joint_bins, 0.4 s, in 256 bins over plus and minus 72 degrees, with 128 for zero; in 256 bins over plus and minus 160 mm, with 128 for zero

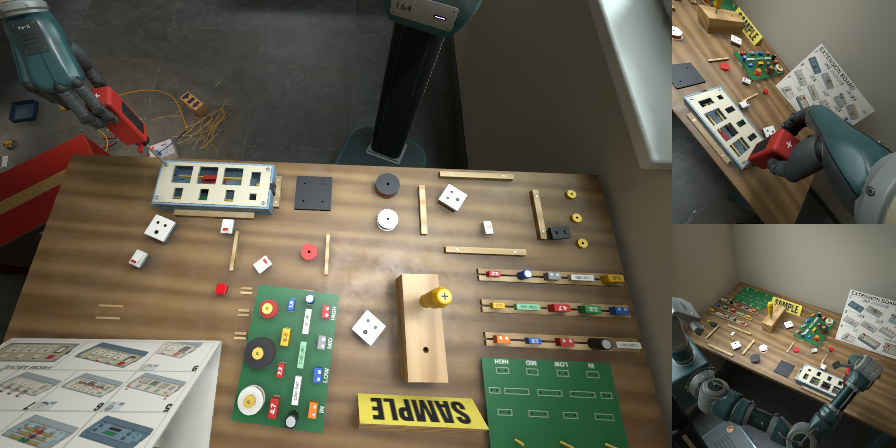R joints 68 66 -35 77 95 -89 -34, 561 -404 239, 2 2 -100, 75 67 3, 37, tips 19 18 125, 23 71 125, 6 70 125, -10 43 56, -22 42 50. Torso joints 640. Base. Camera 734 93 667, -30 -12 -95, -40 92 1

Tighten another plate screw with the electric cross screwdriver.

128 129 128 129 127 129 131 59 127 127 128 129 129 129 128 129 128 128 128 128 128 128 128 128 128 128 128
